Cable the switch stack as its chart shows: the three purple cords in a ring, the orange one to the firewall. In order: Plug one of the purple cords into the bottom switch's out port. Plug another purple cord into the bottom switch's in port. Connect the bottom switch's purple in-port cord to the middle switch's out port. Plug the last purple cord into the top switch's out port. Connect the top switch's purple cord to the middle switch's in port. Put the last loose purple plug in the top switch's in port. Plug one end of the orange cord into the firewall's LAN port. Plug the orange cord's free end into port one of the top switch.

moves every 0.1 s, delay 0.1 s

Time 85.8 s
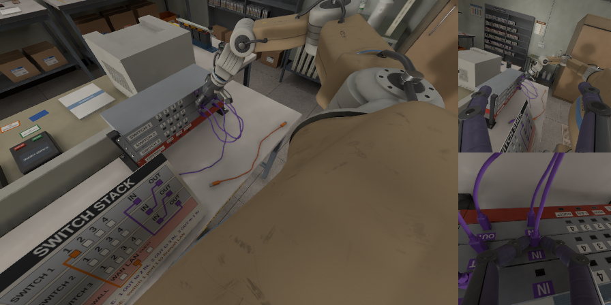C556 R470611389451585517440480423016t500484645i500517646e555534361 L411521249548507588585470456126t500575646i500426647e393546139 E450556

R504490495500499500500i500503500
R504484492500498500500
R502480487500496499500
R497483476501491499500
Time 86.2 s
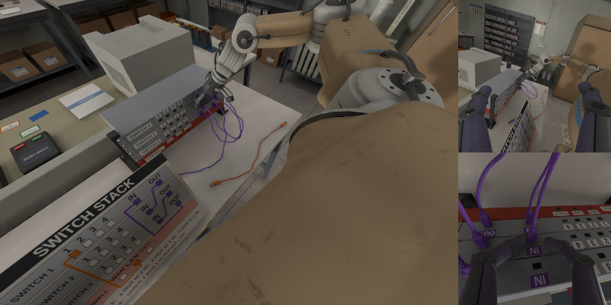C556 R472607387450585516441480422028t500478646i500522646e557533360 L411521249548507588585470456126t500575646i500426647e393546139 E450556

R491488465503486499500
R484499455504481498500
R479509448504477498500e480500504
R478518447504476499500e475503504
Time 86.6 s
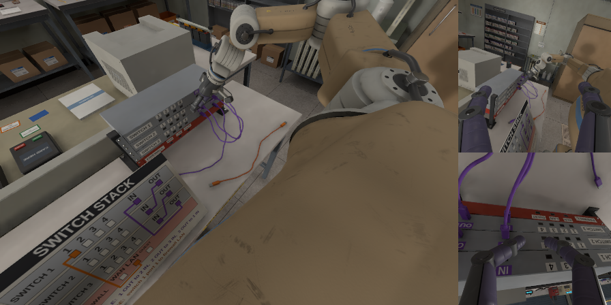C556 R467603373450586509457485411028t500478646i500522646e555532361 L411521249548507588585470456126t500575646i500426647e393546139 E450556

R478524446504475499500e470506504
R479529448504475500500
R480532452504476501500
R481535456504476501500
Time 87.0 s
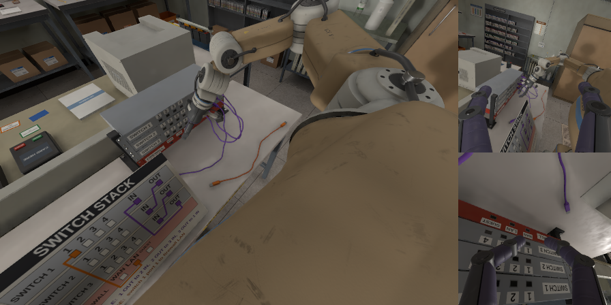C556 R457614350450587497493492401028t500478646i500522646e543534362 L411521249548507588585470456126t500575646i500426647e394546139 E450556

R482539459505477501500
R486536467504481501500
R489531476503484502500
R493522486502489502500
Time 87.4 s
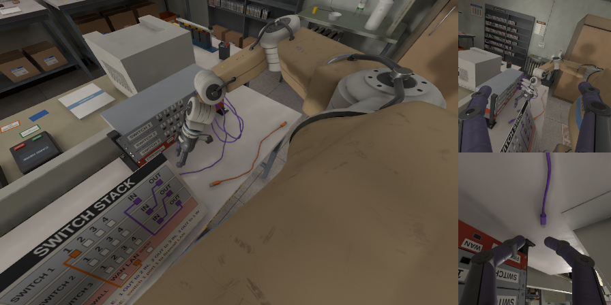C556 R450630332453587486526498403028t500478646i500522646e529544360 L411521249548507588585470456126t500575646i500426647e394546139 E450556

R497513495501495501500e491505497
R499505499
hold
hold
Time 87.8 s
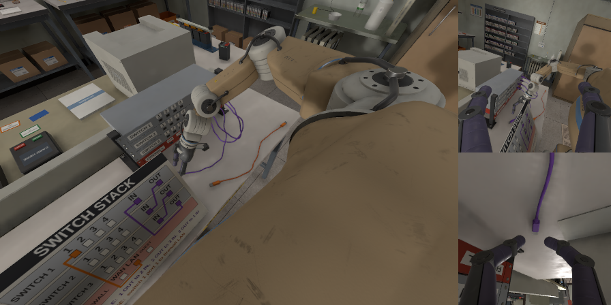C556 R447637328453587482536501407028t500478646i500522646e524548359 L411521249548507588585470456126t500575646i500426647e394546139 E450556

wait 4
R501498501
hold
hold
hold
R500503499
R499508497
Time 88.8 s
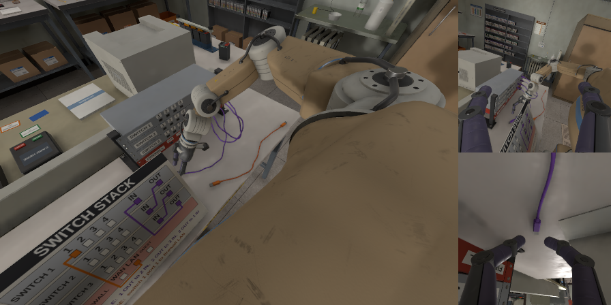C556 R447637328453587482536501407028t500478646i500522646e524548359 L411521249548507588585470456126t500575646i500426647e394546139 E450556

R497514496499500500500
R495518495
R495517496
R498515497
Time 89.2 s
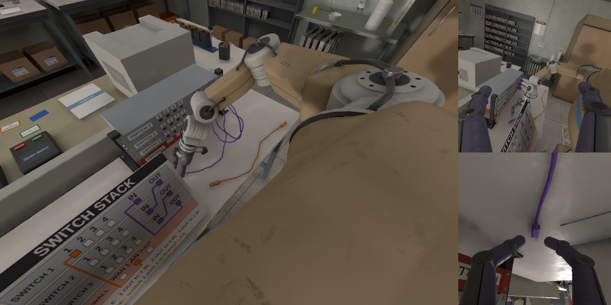C556 R445643327453587482536500407028t500478646i500522646e521552357 L411521249548507588585470456126t500575646i500426647e394546139 E450556

R500510499
R500505500
hold
hold
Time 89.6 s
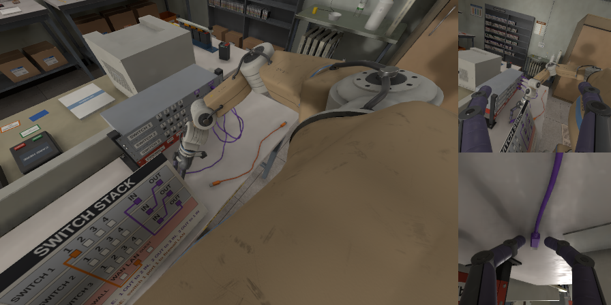C556 R444648326453586482536500407027t500478646i500522646e520555355 L411521249548507588585470456126t500575646i500426647e394546139 E450556

hold
Rt500504500i500496500
hold
Rt500504500
Rt500505500i500496500
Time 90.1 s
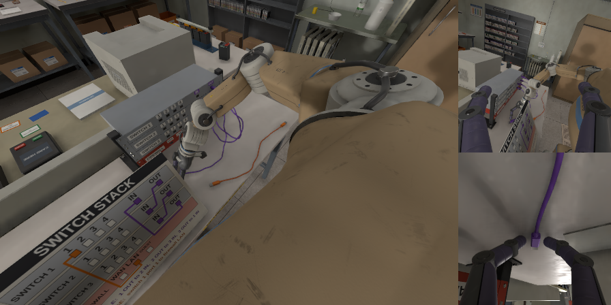C556 R444648327453586482536500407024t500480646i500520646e520555355 L411521249548507588585470456126t500575646i500426647e394546139 E450556

Ri500496500
Rt500505500i500496500
Rt500505500i500496500
Rt500505500i500496500
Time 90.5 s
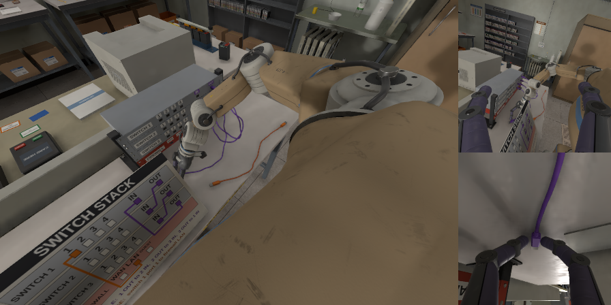C556 R443648327453586482536500407016t500483646i500516646e520555355 L411521249548507588585470456126t500575646i500426647e394546139 E450556

Rt500505500i500496500
Rt500503500i500501500
Rt500512494i500483492
Rt500524487i500467481
